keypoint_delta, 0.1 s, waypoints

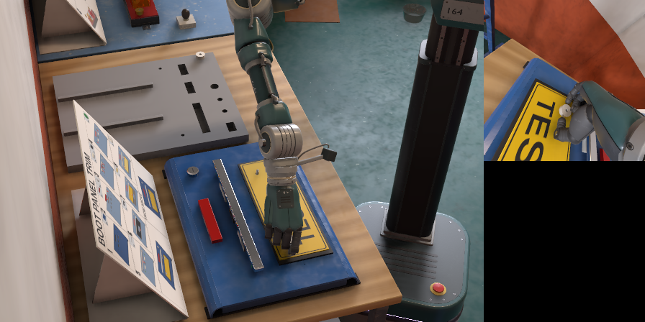R 109 1225 1063, -3 100 0, 11 1 -99, 20, tips 17 23 106, 17 71 107, 7 44 74, -10 41 66, -21 39 60. Base. Camera 1271, 1 68 73, 100 -1 0

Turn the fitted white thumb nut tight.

R498499500491501489510501503t501501501m500500500r500500500l500500500 B500500500
